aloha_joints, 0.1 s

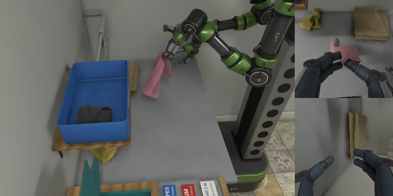R joints -8 -32 119 -2 -72 8, 392 -196 142, 82 1 -58, 58 0 82, 40, tips 0 -29 146, 12 28 146, -12 28 147. L joints -18 -4 134 34 -94 104, 466 48 348, 49 -5 -87, -11 -99 0, 0, tips 0 7 142, 12 -10 145, -12 -9 144. Torso joints 722. Base. Camera 574 1041 1001, -1 -73 -68, -100 4 -3
[-0.309, -0.062, 2.347, 0.589, -1.636, 1.820, 0.00, 0.000, 0.007, 0.142, 0.012, -0.010, 0.145, -0.012, -0.009, 0.144, -0.137, -0.564, 2.075, -0.029, -1.252, 0.138, 0.32, 0.000, -0.029, 0.146, 0.012, 0.028, 0.146, -0.012, 0.028, 0.147, 0.722, 0.000, 0.000, 0.000]

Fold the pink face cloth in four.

[-0.293, -0.031, 2.395, 0.583, -1.639, 1.818, 0.00, 0.000, -0.008, 0.133, 0.012, 0.004, 0.139, -0.012, 0.005, 0.138, -0.137, -0.565, 2.075, -0.030, -1.252, 0.138, 0.32, 0.000, -0.029, 0.146, 0.012, 0.028, 0.146, -0.012, 0.028, 0.147, 0.722, 0.000, 0.000, 0.000]
